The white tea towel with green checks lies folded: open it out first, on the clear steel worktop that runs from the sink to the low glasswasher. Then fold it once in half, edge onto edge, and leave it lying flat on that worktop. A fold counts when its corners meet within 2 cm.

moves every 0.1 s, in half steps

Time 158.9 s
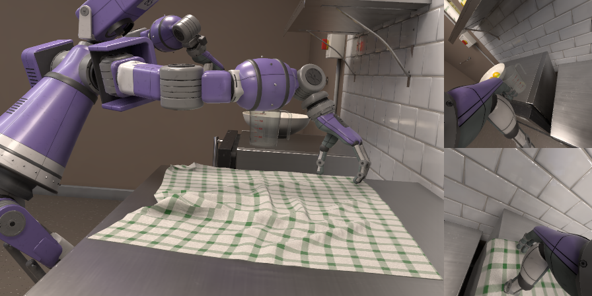C508 R571552539494600503590507456072t515503624i521590625m505588625r488591622e479508526 L492516673500600500425500434096t515512623i521394624m504394625r487393622e424478713

Rm500505500
Rm500504501
Rm500504501
R498498499t500506500i500496500m500496501r500496500
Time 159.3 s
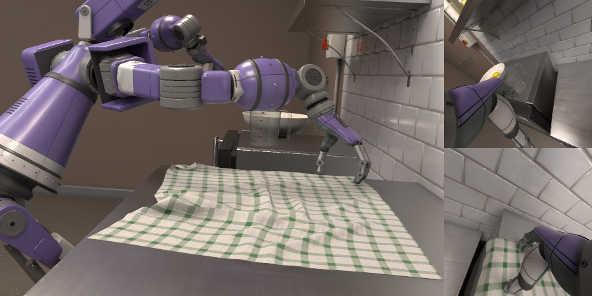C508 R571552539494600503590506456073t515503624i521590625m504591625r488591622e479508526 L492516673500600500425500434096t515512623i521394624m504394625r487393622e424478713

R493474500t500511500i500490500m500490500r500490500
R482454499501496503500t500513500i500488500m500488500r500488500
R460450497501488503500t500512500i500488500m500488500r500488500
R439462493501480503500t500510500i500488500m500488500r500488500
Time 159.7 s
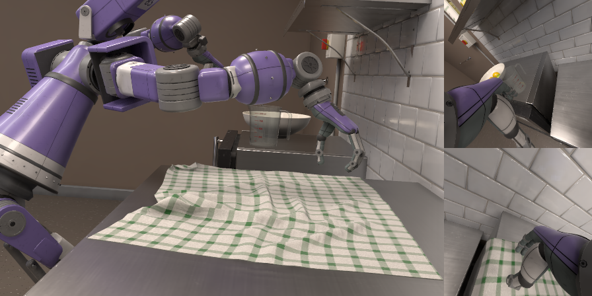C508 R566545539493600503591508460049t515515624i521578625m504580625r488579622e476509524 L492516673500600500425500434096t515512623i521394624m504394625r487393622e424478713

R419476486501472503500t500508500i500495500m500495500r500495500e431522463
R409488484500466504500t500502500i500495500m500494500r500495500e426520464
R404490484500466504500t500502500i500498500r500498500e423524469
R402490485500464504500m500499500e420528474
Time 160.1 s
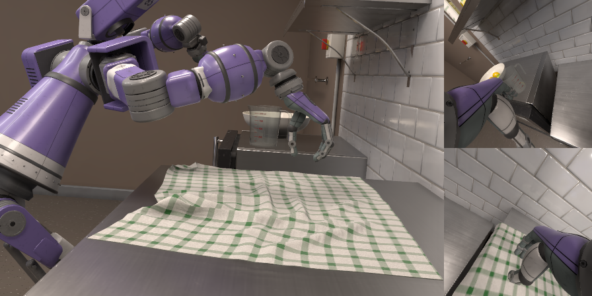C508 R547541536490600500598509482034t515521624i521570625m504571626r488571622e460514517 L492516673500600500425500434096t515512623i521394624m504394625r487393622e424478713

R404490484501464505500t500510498i500494499m500497499e423526481
R404492484501466505500t500502500i501500500m500499500e422522485
R404494484501466505500i500501500
R402498485501464505500
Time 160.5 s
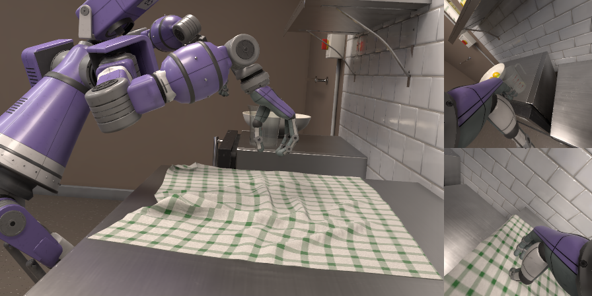C508 R527539532488599498599512507029t515526624i521569625m504570625r488571622e444519514 L492516673500600500425500434096t515512623i521394624m504394625r487393622e424477713

R400502484500464504500
R403504483500464504500
R405506482501466505500
R403508483501464505500
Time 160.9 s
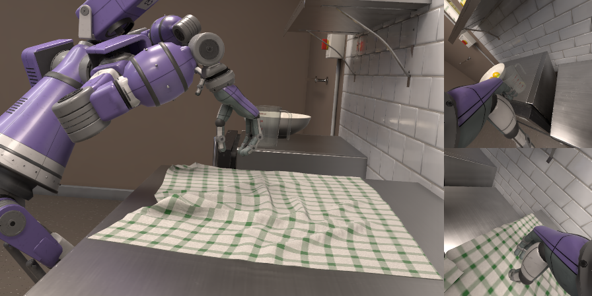C508 R508539529487599494594514530030t515524624i521570625m504570626r488570622e427525515 L492516673500600500425500434096t515512623i521394624m504394625r487393622e424478713

R403510483501464505500
R403510483501464505500e416494515
R403508483500466504500e417484517
R418506485500472504500e431480517
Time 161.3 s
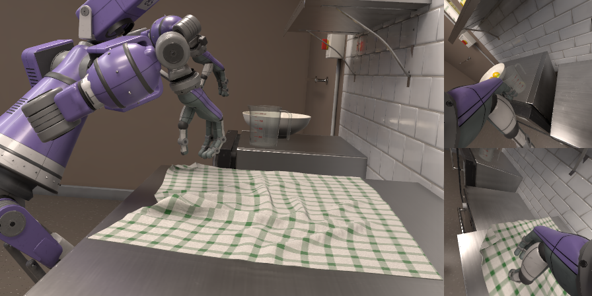C508 R485541525486599491582517555030t515524624i521570625m504570626r488571622e410526518 L492516673500600500425500434096t515512623i521394624m504394625r487393622e424478713

R454504491501484503500e463488510
Re492494502
hold
hold
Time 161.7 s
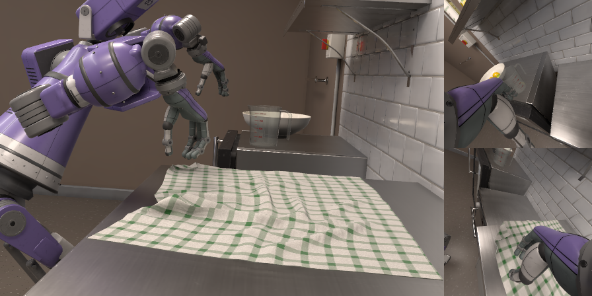C508 R479542524486598490577517561030t515524624i521570625m504570626r488570622e405524520 L492516673500600500425500434096t515512623i521394624m504394625r487393622e424477713

R499506502
R500522500
R500536500
R498540499
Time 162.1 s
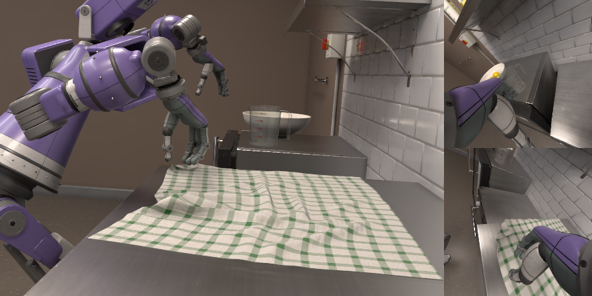C508 R479545524485598490577518561030t515524624i521570625m504570626r488570622e404526521 L492516673500600500425500434096t515512623i521394624m504394625r487393622e424478713

R498536499
R500520500
R500508500
hold
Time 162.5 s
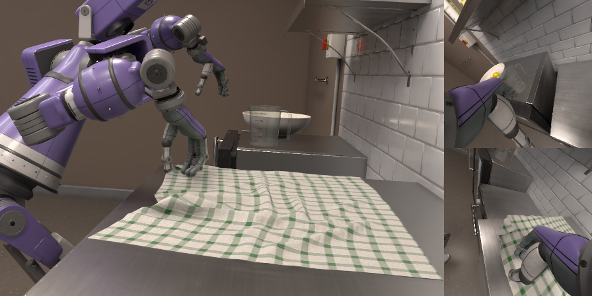C508 R479551524485598490577518561030t515524624i521570625m504570626r488570622e403529522 L492516673500600500425500434096t515512623i521394624m504394625r487393622e424478713

hold
R500500500
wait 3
R500502500498500499500
R498504499
hold
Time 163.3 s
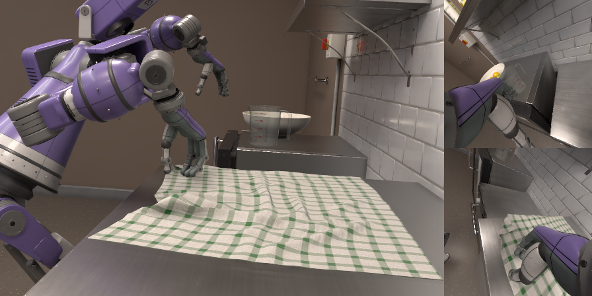C508 R479552524486598489577518561030t515524624i521570625m504570626r488570622e403529522 L492516673500600500425500434096t515512623i521394624m504394625r487393622e424478713

R500502500
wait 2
R499502502
R499502518500496500500
R499502539500492500500
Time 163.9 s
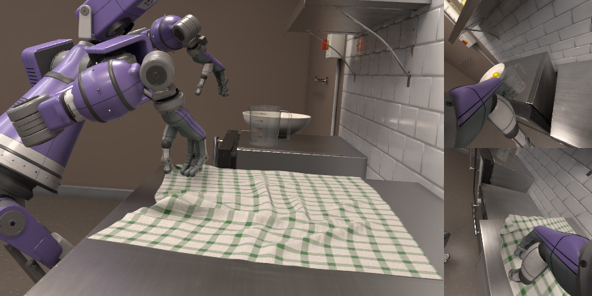C508 R478552526486598489576518562030t515524624i521569625m504569625r488570622e403530523 L492516673500600500425500434096t515512623i521394624m504394625r487393622e424478713

R499504551500490500500
R500506554500490500500m499501500
R500506554500490500500i501502501
R498506553500492500500i501504501m499503500
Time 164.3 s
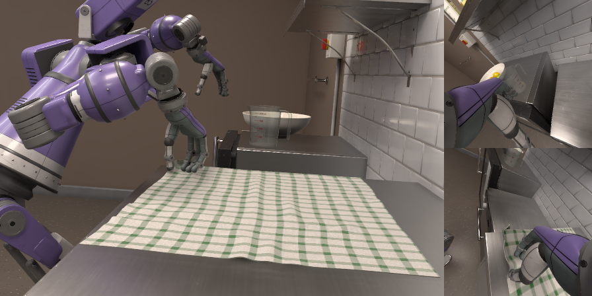C508 R479552538488598487572518568028t515524624i521566624m504568625r488570622e403531523 L492516673500600500425500434096t515512623i521394624m504394625r487393622e424478713

R500508554502492501500
R500508554502490501500i501507502m500503501
R499506537m500503501
Ri501509502
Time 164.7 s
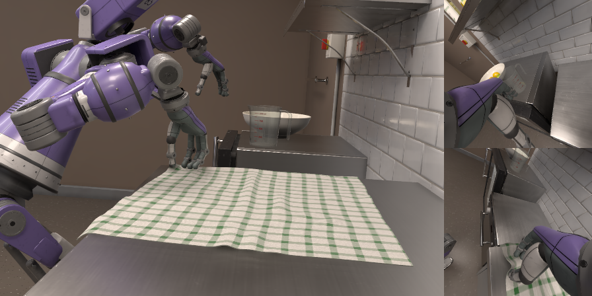C508 R478552546489599487568517571028t515524624i521566625m504569625r488570622e404531522 L492516673500600500425500434096t515512623i521394624m504394625r487393622e424478713

Ri501510502m500504501
R500508500i501510502
Ri501511502m501503502
hold
Ri501512502
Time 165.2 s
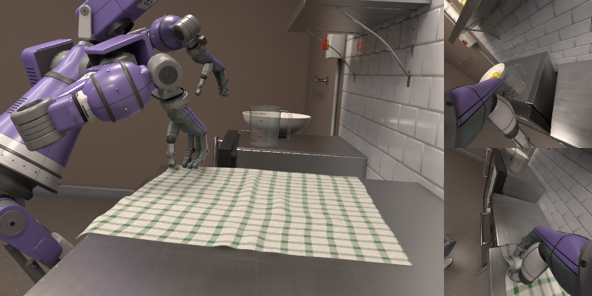C508 R478552547489599488568517571029t515524624i521567625m504570625r488570622e404532523 L492516673500600500425500434096t515512623i521394624m504394625r487393622e424478713

hold
Ri500512501m500503501
hold
Ri500512501
hold
Ri501511502
Ri501510502
Rm499503501
hold
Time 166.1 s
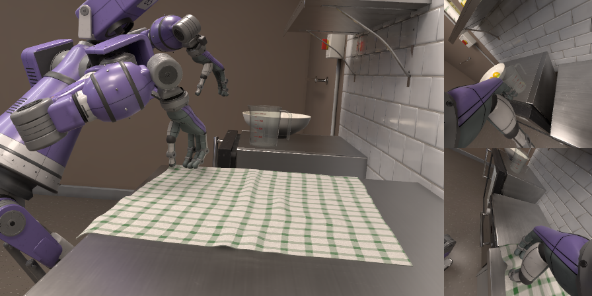C508 R478552547489599488568516571031t515524624i521570625m504571625r488570622e404532523 L492516673500600500425500434096t515512623i521394624m504394625r487393622e424478713

R501500498t500495500i501515501m499507501r500505500
R502476492t500489500i501523500m500514500r500510500
R506456483499502502500t500484500i500526497m500516499r500513500
R507452469500510500500t500482500i499513498m501515499r500515500
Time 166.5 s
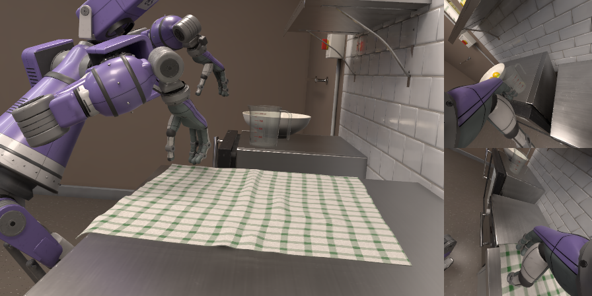C508 R479547545488599488569517571058t515515624i522592625m504583626r488580622e406529521 L492516673500600500425500434096t515512623i521394624m504394625r487393622e424478713

R511462455501522498500t500482500i499507500m500514500r500517500
R514480446499530497500t500483500i500502502m500515500r500516500
R516490439499534497500t500484499i500507500m500514500r500514500
R515494437501536498500i500506499
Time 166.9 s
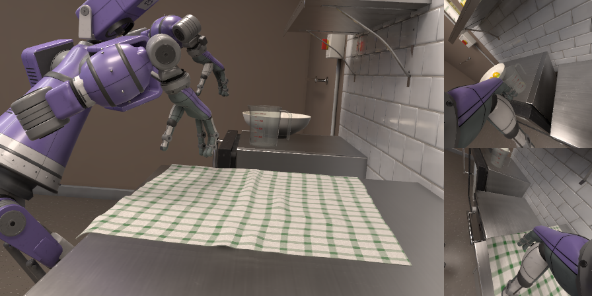C508 R481542536488599490580516558090t515495625i521600626m504600626r488598622e406525520 L492516673500600500425500434096t515512623i521394624m504394625r487393622e424478713

R514494434501538498500r500507500
R515494437499536497500
R514494438499536497500
R514494438499536497500
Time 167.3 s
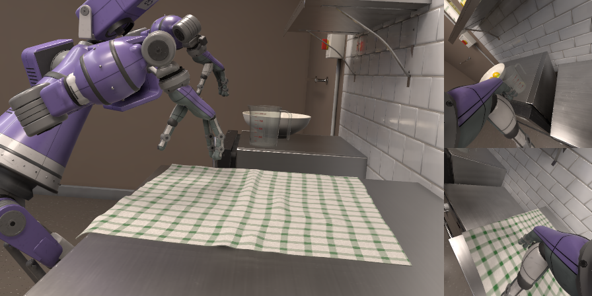C508 R485540520487599495594514531096t515488623i521605624m504606626r487607622e405523519 L492516673500600500425500434096t515512623i521394624m504394625r487393622e424478713

R515494437499536497500
R517494438499536497500
R519496439499536497500
R518498440499536497500
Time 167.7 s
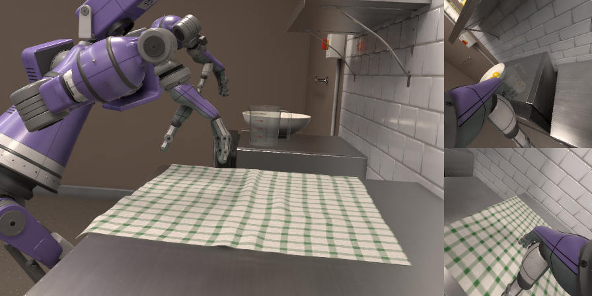C508 R488539507488599499599512504096t515488623i521605624m504606626r487607622e406521518 L492516673500600500425500434096t515512623i521394624m504394625r487393622e423478713

R519500441499536497500e515502495
R520502440499536497500e519498493
R521504443498536496500
R523506444497536498500
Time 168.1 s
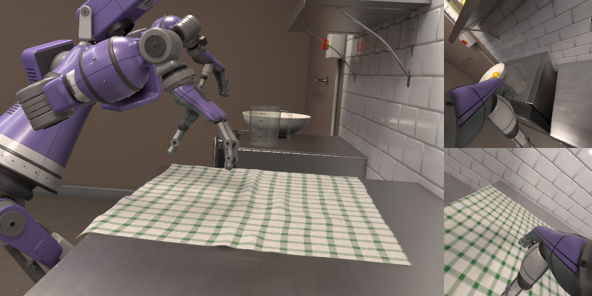C508 R493540494490599502597510477096t515488623i521606624m504606626r487607622e410520517 L492516673500600500425500434096t515512623i521394624m504394625r487393622e424478713

R524506445497536498500
R524508445497536498500
R524508445498536496500
R524506445498536496500
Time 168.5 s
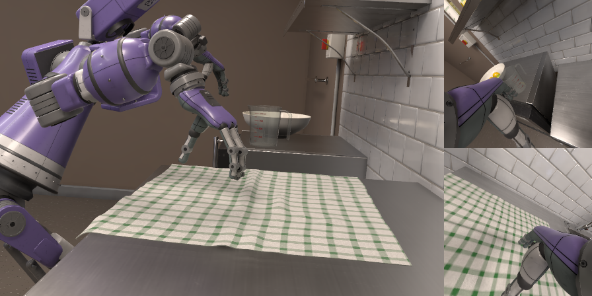C508 R498541482492600503587508452096t515488623i521606624m504606626r487607622e415518515 L492516673500600500425500434096t515512623i521394624m504394625r487393622e424478713

R524508445497536498500
R524508445497534498500
R524508445497536498500
R523508446497536498500
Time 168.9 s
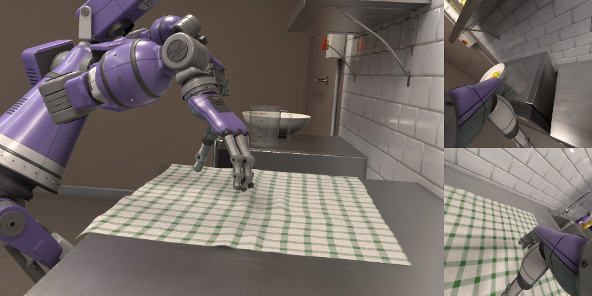C508 R503543469495600504571506430096t515488623i521606624m504606626r487607622e423516513 L492516673500600500425500434096t515512623i521394624m504394625r487393622e424478713

R524508445497536498500
R525508443497536498500
R521506454497530498500
R512504477498516499500
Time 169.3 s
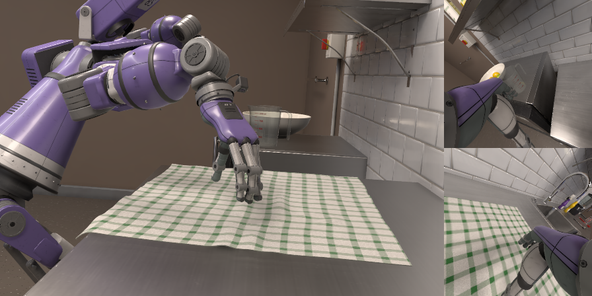C508 R508544458497600503551504414096t515488623i521606624m504606626r487607622e433513512 L492516673500600500425500434096t515512623i521394624m504394625r487393622e424478713

hold
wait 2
R500500500
hold
hold
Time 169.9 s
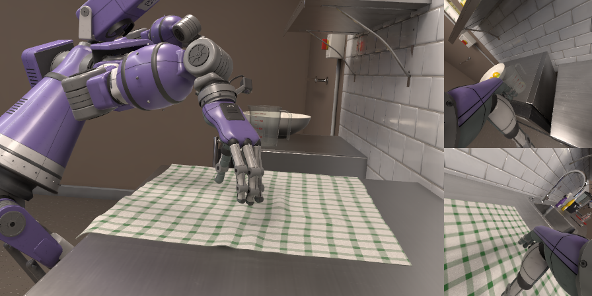C508 R509544457497600503549504413096t515488623i521606624m504606626r487607622e434513512 L492516673500600500425500434096t515512623i521394624m504394625r487393622e424478713

R500504500
R500518500
R500532500
R500538500
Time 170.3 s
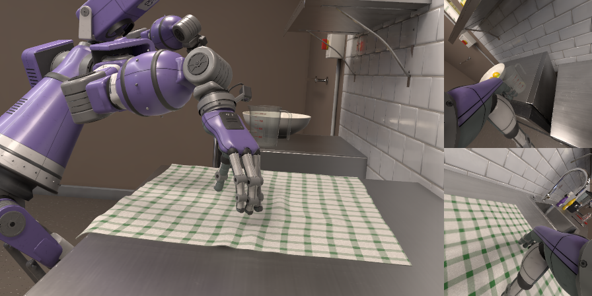C508 R509549457497600503549504413096t515488623i521606624m504606626r487607622e433515512 L492516673500600500425500434096t515512623i521394624m504394625r487393622e424478713

R500536500
R500522500
R499510502
hold
